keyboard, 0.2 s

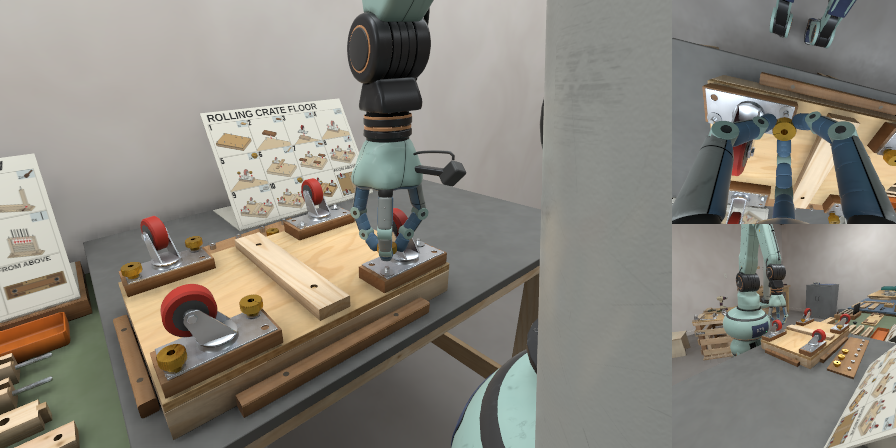R 61 234 476, 0 100 -1, -94 0 -33, 22, tips 0 -18 146, 17 10 146, -17 10 146. Base. Camera 352, -2 39 92, 100 5 0

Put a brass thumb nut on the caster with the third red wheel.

> f6 s3 x15 index 1 0 0
